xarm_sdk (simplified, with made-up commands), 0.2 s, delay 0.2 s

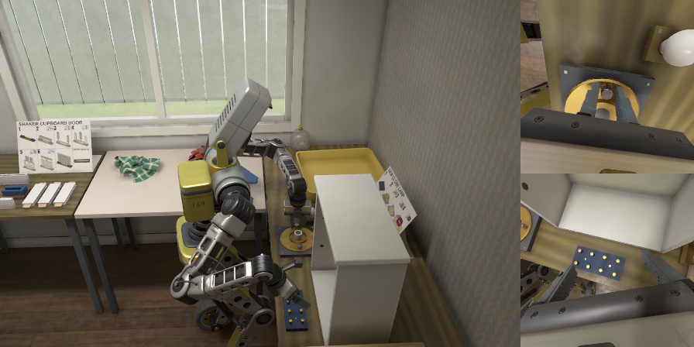R 187 -437 162, 55 15 -82, 26 -97 0, 110. L 341 9 43, 0 0 -100, 96 -28 0, 27. Base. Camera -136 -1310 1231, 20 81 -55, 97 -24 -1
right.set_servo_cartesian([187.4, -436.9, 161.5, 180.0, -35.0, 15.0])
right.set_gripper_position(850)
left.set_servo_cartesian([341.4, 9.0, 43.2, 179.9, -0.3, 74.0])
left.set_gripper_position(206)
base.move(0.0, 0.0, 0.0)

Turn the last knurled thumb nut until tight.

right.set_servo_cartesian([187.6, -436.6, 161.6, 180.0, -35.0, 15.0])
left.set_servo_cartesian([341.3, 8.8, 42.9, 179.9, -0.2, 74.2])
left.set_gripper_position(74)
